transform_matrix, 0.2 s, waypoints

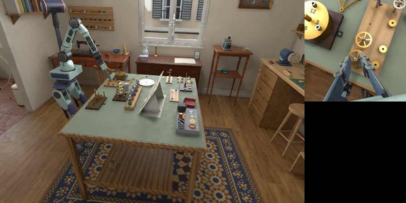R 431 125 83, 29 22 -93, 59 -80 0, 26. Base. Camera 1183 -1716 890, -12 86 -50, 99 15 2
matrix: 0.749 0.594 0.293 0.431 0.554 -0.804 0.217 0.125 0.364 0.000 -0.931 0.083; gripper: 0.026
base: 0.000 0.000 0.000

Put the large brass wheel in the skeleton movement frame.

matrix: 0.749 0.595 0.293 0.430 0.554 -0.804 0.218 0.126 0.365 -0.001 -0.931 0.076
